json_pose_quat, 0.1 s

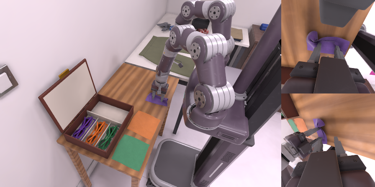R 310 -205 75, -1 61 -80, 0 -80 -61, 40. L 301 -96 24, 0 0 -100, -100 -1 0, 45. Base. Camera 160 667 813, 23 -67 -70, -93 -37 5
{"right": {"position": [0.310, -0.205, 0.075], "rotation": [0.319, -0.948, -0.001, 0.003], "gripper": 0.040}, "left": {"position": [0.301, -0.096, 0.024], "rotation": [0.000, -0.709, 0.705, -0.001], "gripper": 0.045}, "base": [0.000, 0.000, 0.000]}

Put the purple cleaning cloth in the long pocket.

{"left": {"position": [0.301, -0.096, 0.021]}}
